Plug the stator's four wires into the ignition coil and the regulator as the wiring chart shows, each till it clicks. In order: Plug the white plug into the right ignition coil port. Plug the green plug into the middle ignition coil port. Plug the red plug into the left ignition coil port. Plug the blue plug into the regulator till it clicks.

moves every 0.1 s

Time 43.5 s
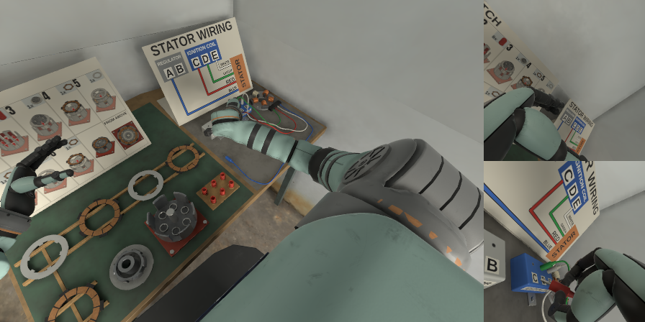C556 R503639396534585541489461591002t515528590i515547591m505538553e558607320 L420587309578483560559490420080t513510603i518411604m503411605e388589193

R493495516501482477500t502511495i502490495
R493496516500482477500t502512494i502489494
R493497515500481477500i502489493
R494498514501481477500t501514493i502487492
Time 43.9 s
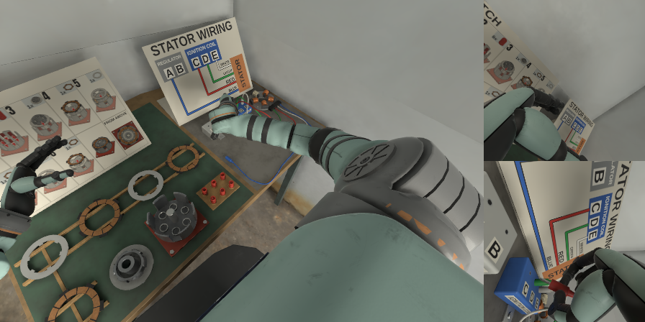C556 R501638404549569554451471582001t515529590i518547591m505538553e557599329 L420587309578483560559490420080t513510603i518411604m503411605e388589193

R495499513501482477500t502514493
R495499512500482477500e497480516
R496500511500484480500
R498500509501487484500
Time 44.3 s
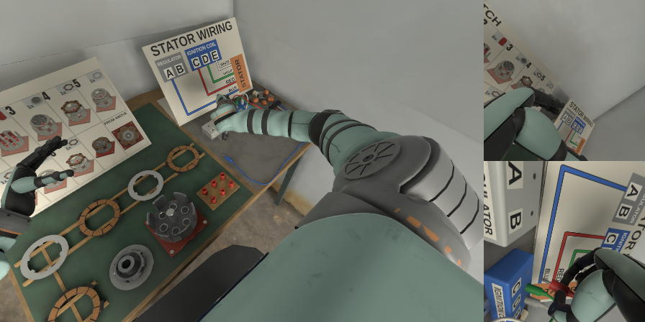C556 R499638410554550568425491566001t515529590i517547591m505538553e556591335 L420587309578483560559490420080t513510603i518411604m503411605e388589193

R499500506500490488500
R499500505500493492500t502512495i501489494
R499500503500496495500t501507497i500492496
R500499501t501506498i500494497
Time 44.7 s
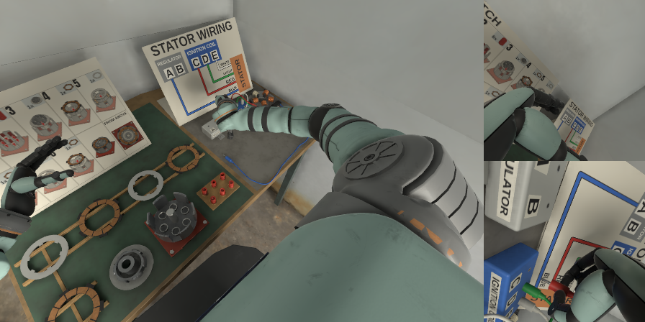C556 R498638412553544573419500559001t516529590i515547592m505538553e555588337 L420587309578483560559490420080t513510603i518411604m503411605e388589192

hold
hold
R499502499
R498505498499500500500
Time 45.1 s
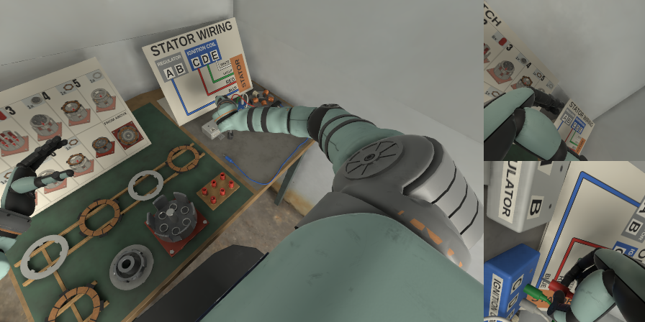C556 R498640412553544572419500559002t516528591i515547592m505538553e554589337 L420587309578483560559490420080t513510603i518411604m503411605e388589193

R498506498
R500505499
R501504499
R501503499
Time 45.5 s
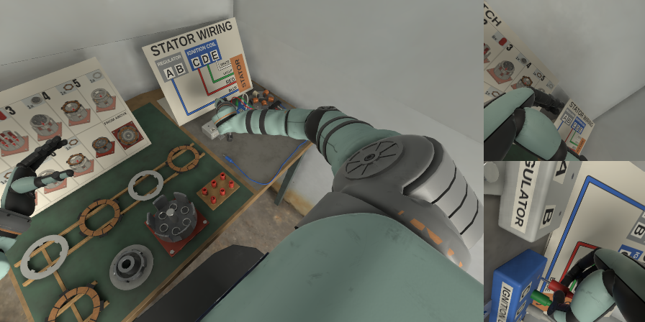C556 R498642412553544572419501559002t516528591i515547592m505538553e553590336 L420587309578483560559490420080t513510603i518411604m503411605e388589192

R500502499
R500502499
R500501499
R500500499
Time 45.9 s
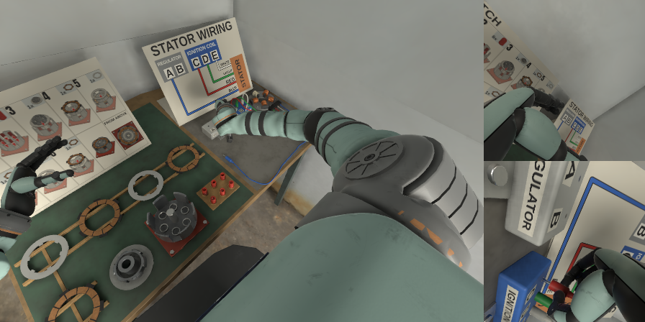C556 R498644412553544572419501559002t516528591i515547592m505538553e552591336 L420587309578483560559490420080t513510603i518411604m503411605e388589193

hold
R501499499
hold
hold
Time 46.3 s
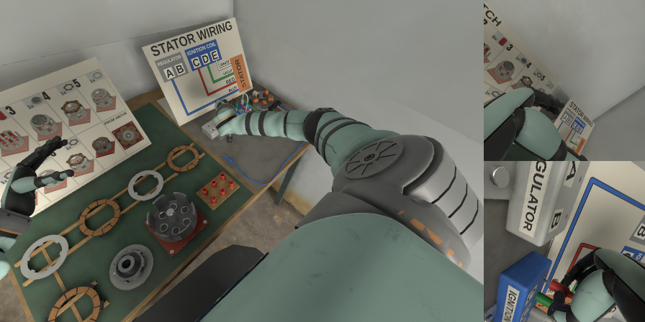C556 R498644412553545572419501559002t515528591i515547592m505538553e552591336 L420587309578483560559490420080t513510603i518411604m503411605e388589193

R500500499t501508496i502493496
R501502499t501509496i502492496
R501502499t501511494i502490494
R502503499t501513494i501488493
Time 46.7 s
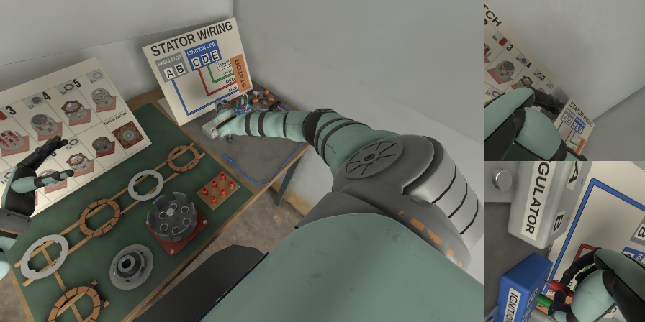C556 R497644412553544572419501559001t515529590i517548592m505538553e552591336 L420587309578483560559490420080t513510603i518411604m503411605e388589193

R502503500t502514492i501486491
R502504500t503516492i502484490
R502503499t503517490i503483488
R502504499t503518490
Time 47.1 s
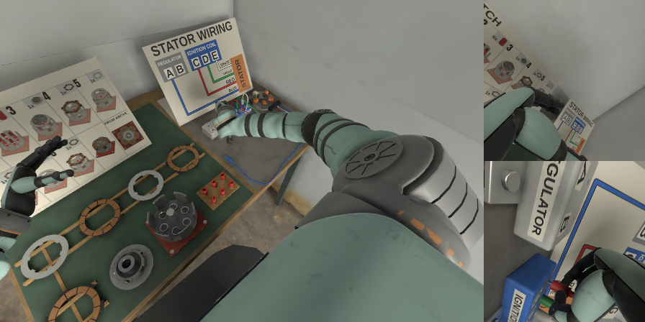C556 R498646413553544572419501559001t515529590i515547592m505538553e552591336 L420587309578483560559490420080t513510603i518411604m503411605e388589193

R502504499i504483488
R502505499
R503506499
R503506499
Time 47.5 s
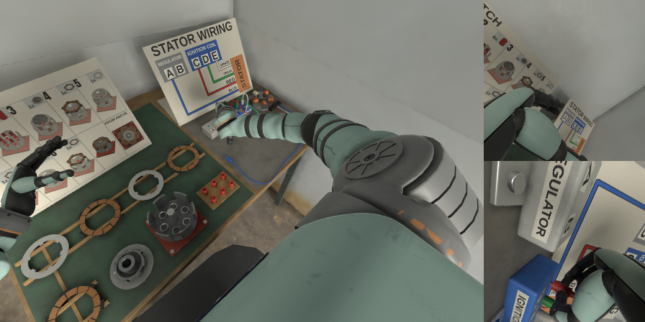C556 R498646413553544572419500559000t514530590i515548592m505538553e551592336 L420587309578482560559490420080t513510603i518411604m503411605e388589193

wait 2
R502503499
R502502499
Rt503513493i503486491
R501500499t501505498i501495498
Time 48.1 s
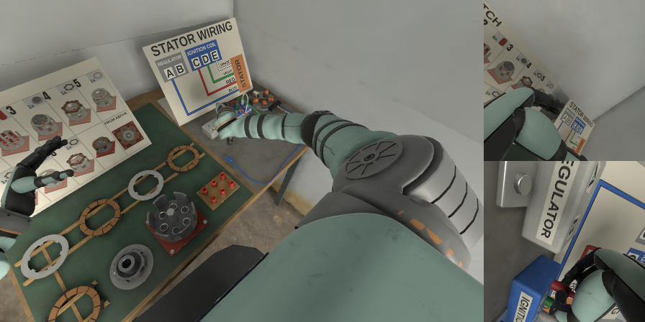C556 R498647413553544572419500559000t514530590i515548592m505538553e551592336 L420587309578482560559490420080t513510603i518411604m503411605e388589193

R500499499t500499500i500500501
R500499499500500501500t500499500i500501500
Rt500498500i500501500
R499497497t500498500i500502499
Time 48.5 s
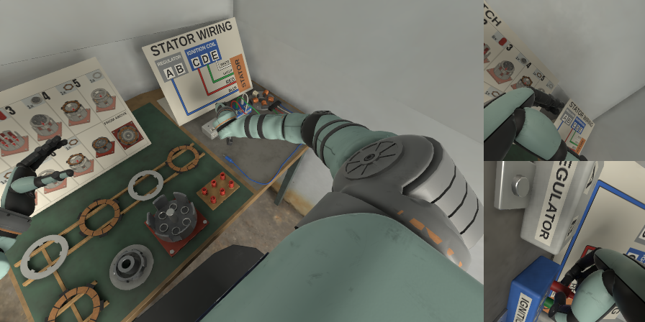C556 R498647412553545572419500559004t514527590i515550592m505538553e551592335 L420587309578483560559490420080t513510603i518411604m503411605e388589193

R498496495t500496501i500504499
R496494490t500496500
R495492484t500499500i499504500m500499504e503500500
R496491477500503503500m500500505
